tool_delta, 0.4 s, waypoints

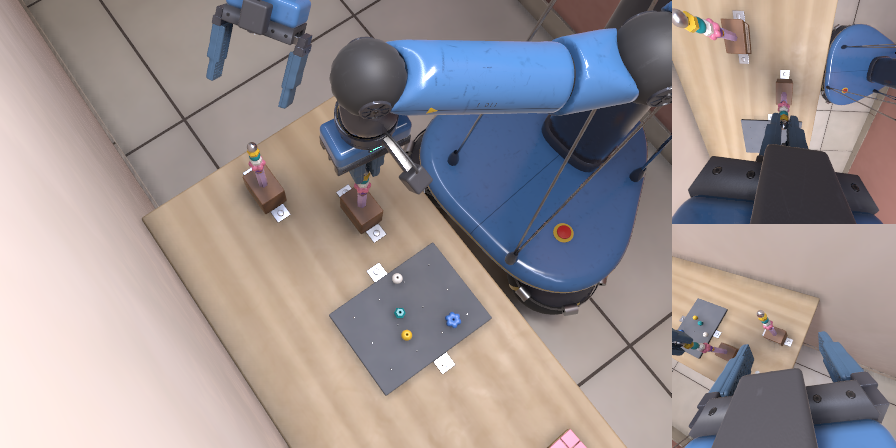R -124 809 461, -28 72 -63, -92 0 40, 94. L 22 824 346, 0 100 0, 89 0 45, 12. Base. Camera 1002, -1 95 31, 100 2 0

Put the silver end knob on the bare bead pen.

R500500500500500500500 L500500500500500602488 B500500500
